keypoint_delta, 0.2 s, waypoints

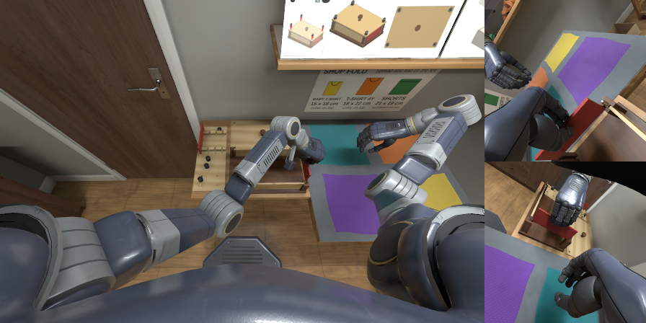R 470 551 368, 1 100 0, -96 0 28, 15, tips 15 32 124, 21 62 125, 3 62 125, -13 62 122, -27 64 109. L 254 596 341, 10 98 18, -98 6 20, 0, tips 14 -39 123, 19 -54 125, 3 -53 124, -13 -50 121, -28 -51 110. Base. Head 0 60. Camera 725, 0 87 50, 100 0 0

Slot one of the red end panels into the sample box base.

R500500500t500501500i500500500m500500500r500500500l500500500 L500507501500501497500501497t495470485i500521489m501508496r501505498 B500500500 E500500
